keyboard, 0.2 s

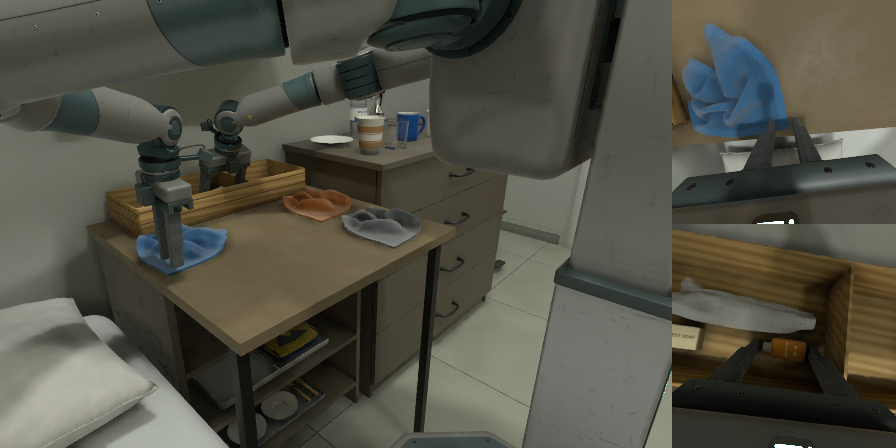R -329 376 1129, -26 93 26, 70 0 72, 94. L -327 363 750, -6 100 6, 72 9 -69, 31. Base. Camera 1160, 0 37 93, 100 1 0

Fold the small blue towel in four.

R> d5 r20 s5
